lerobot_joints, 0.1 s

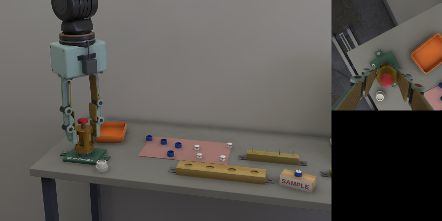R joints 27 53 88 0 39 8, 811 -401 78, 0 0 -100, -57 -82 0, 58. Torso joints 151. Camera 331 643 544, 22 -91 -34, -97 -23 0
{"j1.pos": 27.1, "j2.pos": 53.0, "j3.pos": 88.0, "j4.pos": -0.2, "j5.pos": 38.8, "j6.pos": 8.1, "grip.pos": 33, "t1.pos": 150.6}

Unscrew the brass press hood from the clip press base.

{"j1.pos": 27.2, "j2.pos": 53.1, "j3.pos": 87.7, "j4.pos": 0.4, "j5.pos": 39.3, "j6.pos": 28.0, "grip.pos": 33, "t1.pos": 150.6}
